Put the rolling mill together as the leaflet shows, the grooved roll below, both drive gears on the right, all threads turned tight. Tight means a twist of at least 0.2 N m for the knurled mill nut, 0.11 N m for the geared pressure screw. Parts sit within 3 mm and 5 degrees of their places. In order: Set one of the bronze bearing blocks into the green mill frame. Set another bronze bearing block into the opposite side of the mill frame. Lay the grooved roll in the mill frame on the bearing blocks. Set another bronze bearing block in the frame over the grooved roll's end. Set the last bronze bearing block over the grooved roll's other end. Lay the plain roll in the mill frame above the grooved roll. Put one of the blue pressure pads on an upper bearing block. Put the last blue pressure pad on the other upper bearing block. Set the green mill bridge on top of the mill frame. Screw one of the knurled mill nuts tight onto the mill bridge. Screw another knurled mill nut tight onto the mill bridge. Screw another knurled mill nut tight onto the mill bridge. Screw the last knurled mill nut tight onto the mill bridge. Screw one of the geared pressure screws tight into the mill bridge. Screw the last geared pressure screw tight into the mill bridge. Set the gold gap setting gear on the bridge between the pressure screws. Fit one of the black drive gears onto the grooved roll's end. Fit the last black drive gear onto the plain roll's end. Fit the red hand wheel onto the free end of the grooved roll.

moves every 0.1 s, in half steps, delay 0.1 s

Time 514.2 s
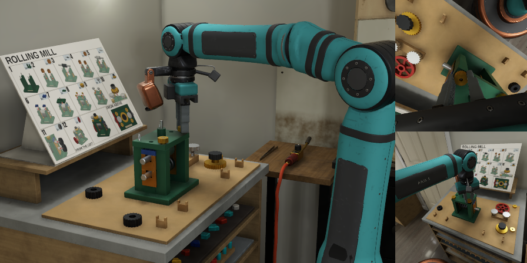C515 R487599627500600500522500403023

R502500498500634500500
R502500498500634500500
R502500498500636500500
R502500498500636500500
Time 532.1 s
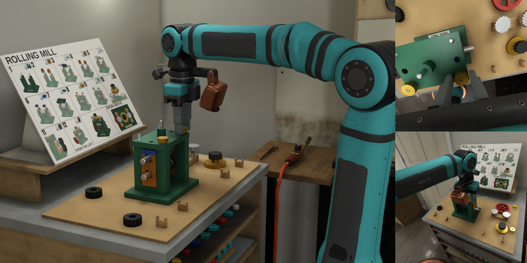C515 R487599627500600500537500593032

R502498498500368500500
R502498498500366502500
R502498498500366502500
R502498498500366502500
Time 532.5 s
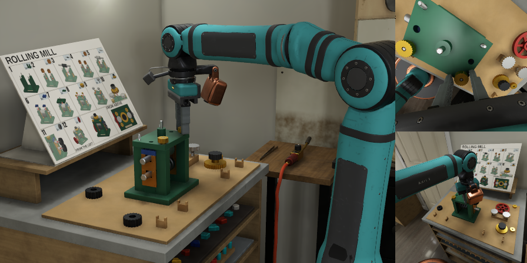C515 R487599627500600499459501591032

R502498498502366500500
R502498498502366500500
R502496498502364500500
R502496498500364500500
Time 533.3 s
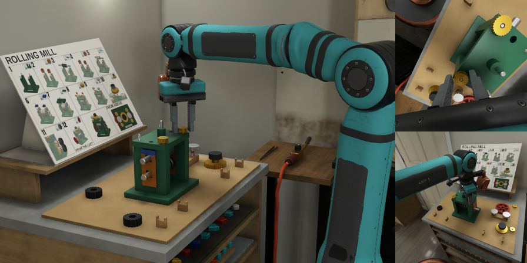C515 R488599627501600500409501459032

hold
R502498498500500500500
hold
R502500498500516500500
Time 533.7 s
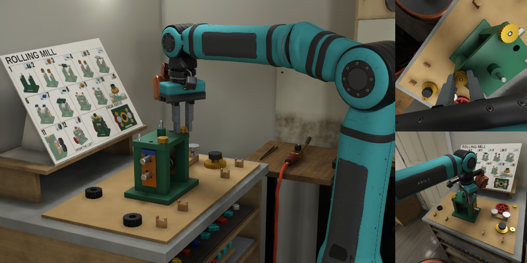C515 R487599627500600500413500451023

R502500498500550500500
R502500498500584500500
R502498498500606500500
R502498498500612500500
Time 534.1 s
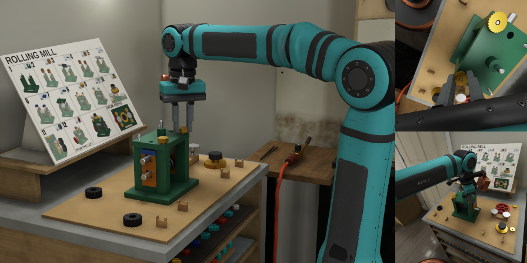C515 R487599627500600500402500481023

R502498498500612500500
R502498498500612500500
R502498498500612500500
R502498498500604500500
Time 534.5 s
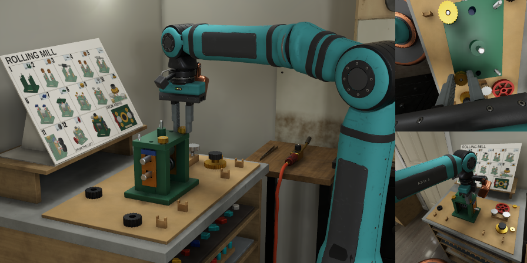C515 R487599627500600500412500547023

R502498498500584500500
R502498498500564500500
R502498498500552500500
R502498498500548500500
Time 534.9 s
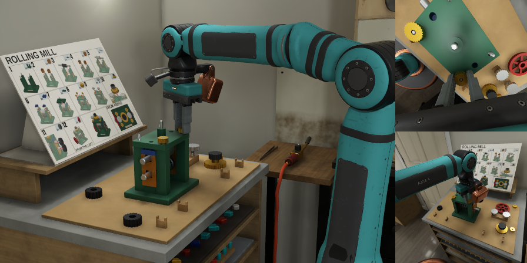C515 R487599627500600500445500583023

R502498498500546500500
R502498498500548500500
R502498498500548500500
R502498498500542500500
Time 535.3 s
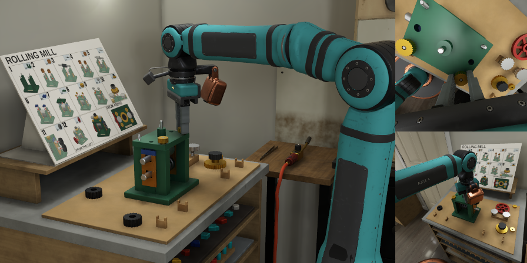C515 R487599627500600500470500595024

R502498498500528500500
hold
hold
hold
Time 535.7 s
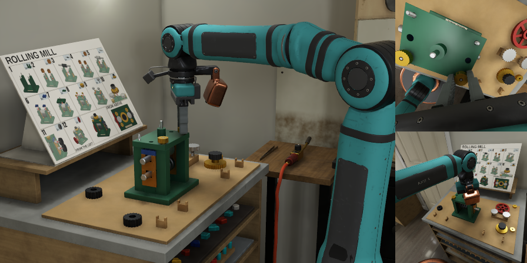C515 R487599627500600500485500599024

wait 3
R502500498
hold
hold
R502500498500512500500
R502500498500524500500
R502500498500534500500
R502500498500536500500
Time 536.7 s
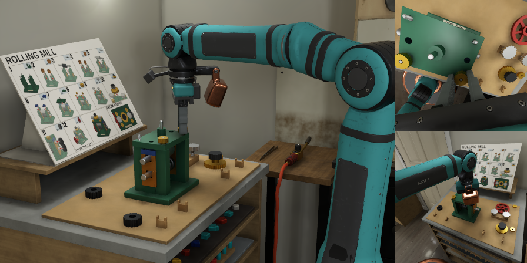C515 R487599627500600500493500600024

R502500498500526500500
hold
hold
hold
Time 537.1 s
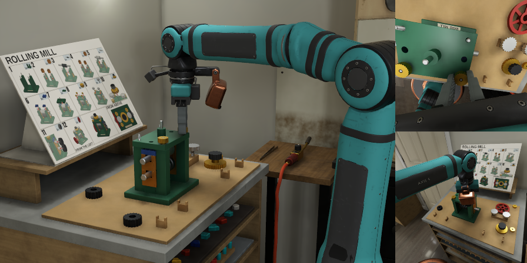C515 R487600627500600500507500600024

R502500498500514500500
R502500498500528500500
R502500498500540500500
R502500498500540500500
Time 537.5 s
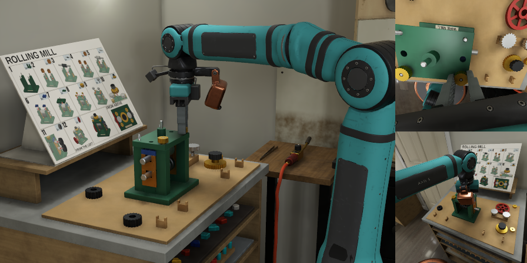C515 R487600627500600500516500599024

R502498498500528500500
hold
R502498498500506502500
hold
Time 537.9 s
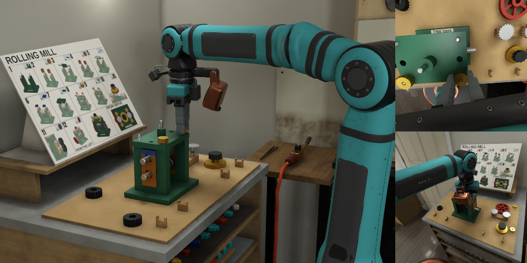C515 R488600627500600500530500595024

hold
R502498498500514500500
R502498498500524500500
R500498498500524500500
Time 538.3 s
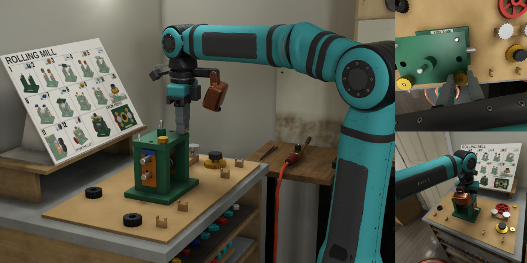C515 R488600627500600500534500594024

hold
hold
hold
R502498498500512500500
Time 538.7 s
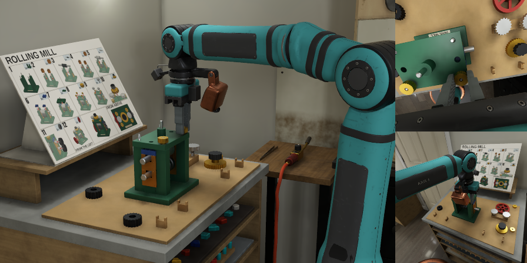C515 R487600627500600500542500591024

R502498498500522500500
R502498498500522500500
hold
hold
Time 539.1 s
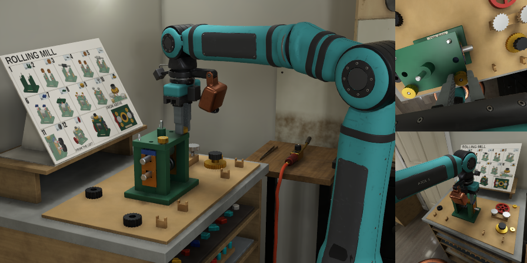C515 R487600627500600500550500586024

hold
R502498498500500500510
R502498498500500500509
hold
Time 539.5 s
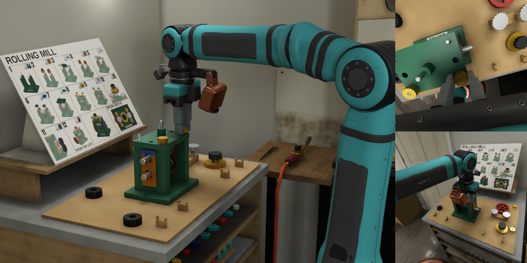C515 R487600627500600500551500586033

hold
R502498498500494500500
R500498498500464500500
R500498498500434500500
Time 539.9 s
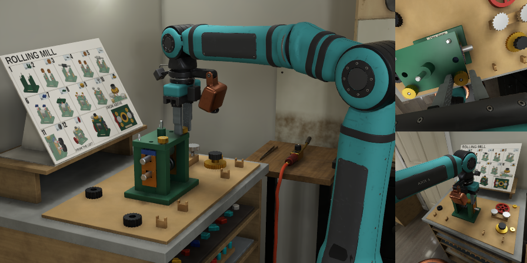C515 R488600627500600500549500587033

R500498498500438500500
R502498498500464500467
hold
hold
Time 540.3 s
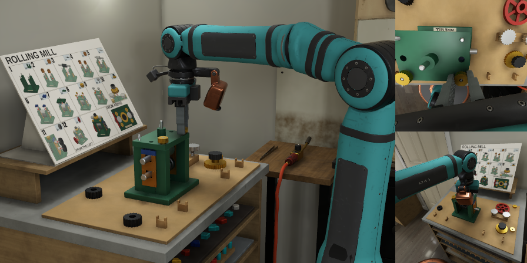C515 R487600627500600500520500598024

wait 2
R502498498500508500500
R502498498500514500500
R502498498500516500500
hold
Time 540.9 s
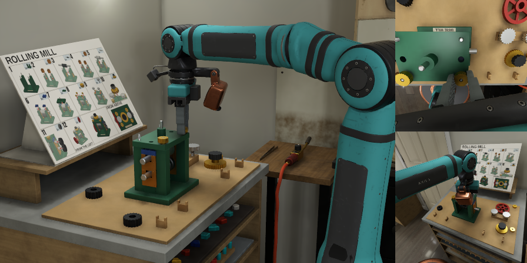C515 R487600627500600500524500597023

hold
hold
R502498498500502500511
hold
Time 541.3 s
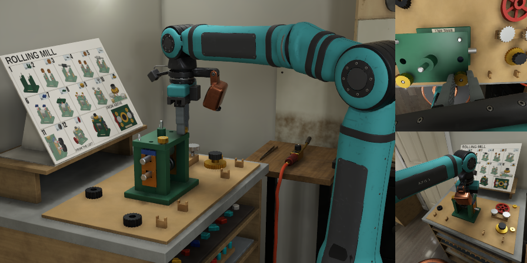C515 R487600627500600500526500596023

hold
hold
R502494498
R502480498
R502460500500498502500
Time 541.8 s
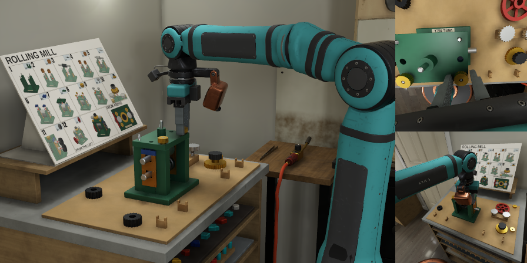C515 R487600627500600500527500596034

R504434506500488502500
R509422515500474500503
R521438545500454500500
R534472574500436500500
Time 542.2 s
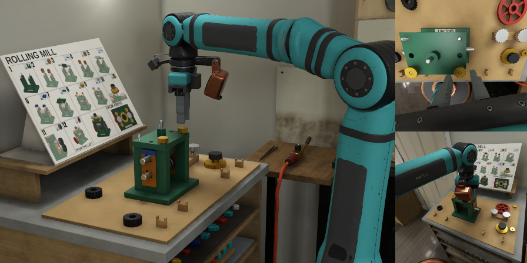C515 R488591628500600500521500598035

R545514597500414500500
R548542603500400500500
R548562601502388500500
R545570599502382500503
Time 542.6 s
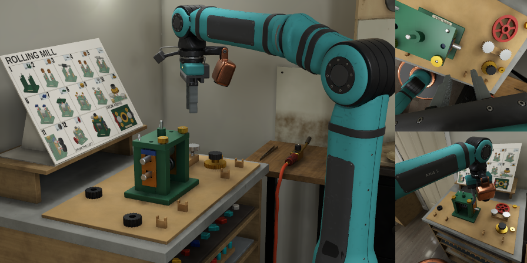C515 R494590643500600499476501597037

R545576595502380500500
R545580591502380500500
R545590591502380500500
R545596593502382500500
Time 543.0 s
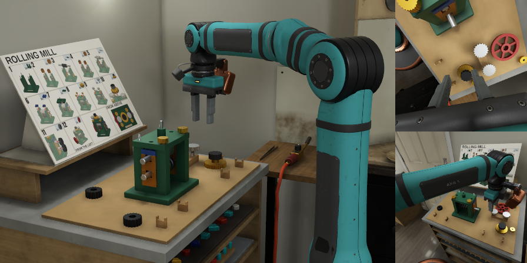C515 R502603660500600499418500558040

R545602595502394500500
R543604591502412500500
R536594576502440500500
R526574552502468500500
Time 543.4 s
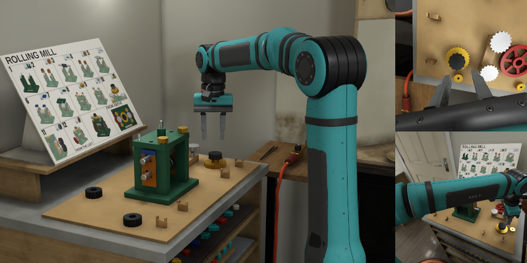C515 R510620676500600499400500496040

R516546529
R507522510
hold
hold
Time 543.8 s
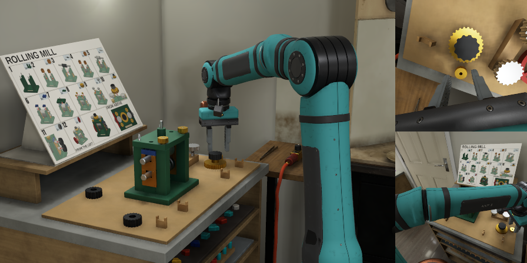C515 R513631684500600500402500482040

hold
R502510498
R502524498
R502530498
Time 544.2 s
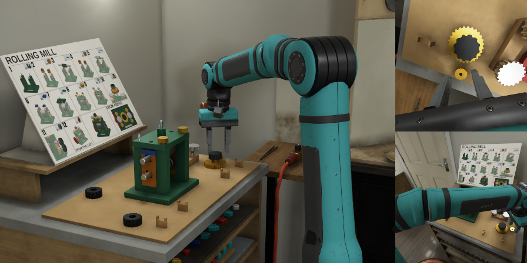C515 R513632684500600500402500482040

R502526498
hold
R502504496500500500460
hold
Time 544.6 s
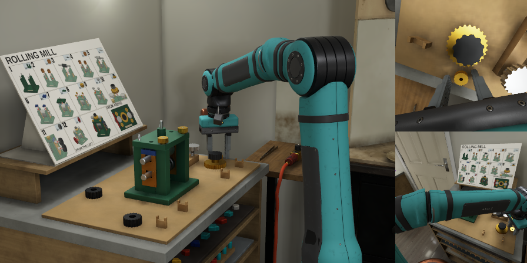C515 R513636684500600500402500482040

hold
hold
R500494498
R500480498
R500462498500496500500
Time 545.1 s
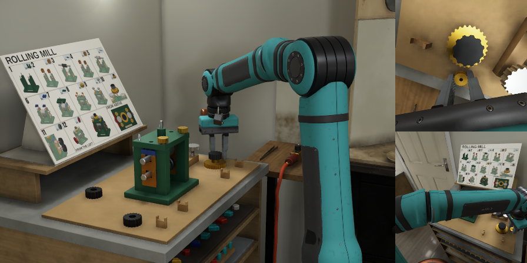C515 R513636684500600500402500482024

R500432498500474502500
R500408494500448502500
R495390490500416500500
R491386483500396500500
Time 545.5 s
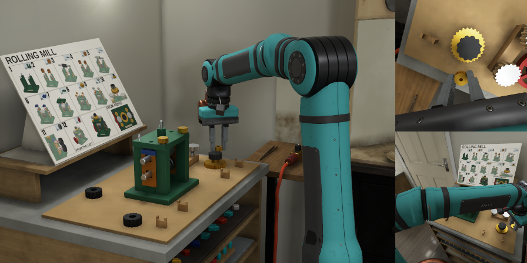C515 R513627684500600500405500470024

R484390479500384500500
R482400473500380500500
R478410468500380500500
R473420464500378500500
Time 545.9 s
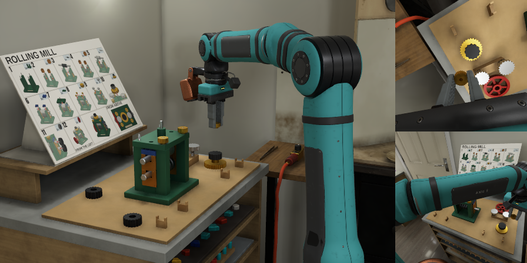C515 R510608681500600500443500418024

R469428458500378500500
R465434455500378500500
R462442449498380500500
R458448445498380500500
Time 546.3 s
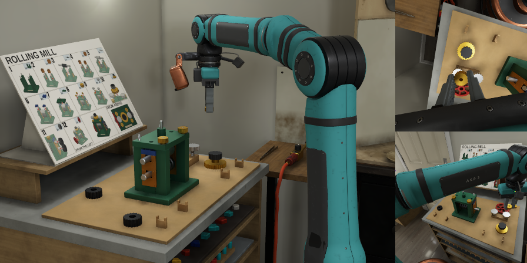C515 R505596674500600501513501401024

R454458441498380500500
R451462435500378500500
R447470432500378500500
R445478428500378500500
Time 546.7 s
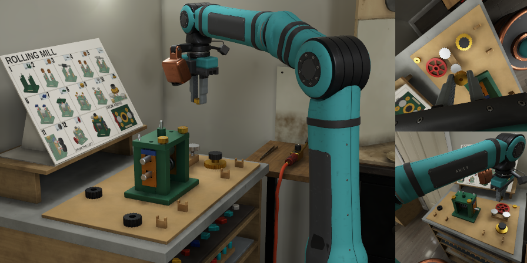C515 R497588665500600500576500435024

R440488424498378500500
R436494419498380500500
R431502413500388500500
R429514411500400502500
